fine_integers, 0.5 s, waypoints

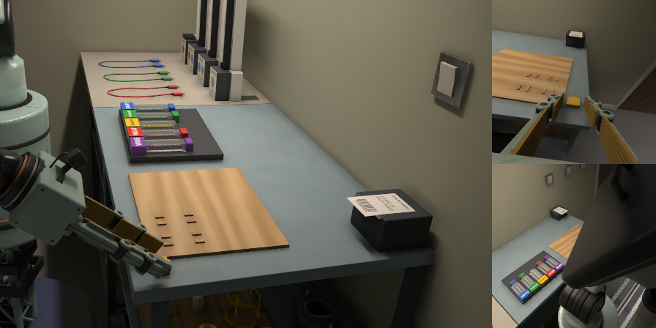R -492 -495 898, 26 -74 -61, -94 -33 0, 56. Base. Camera -1277 -625 1438, 91 -2 -41, 2 -100 9
-49169,-49489,89846,19912,-14118,9744,5579,0,0,0

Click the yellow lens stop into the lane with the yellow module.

-49154,-49493,89841,19960,-14107,9642,828,0,0,0
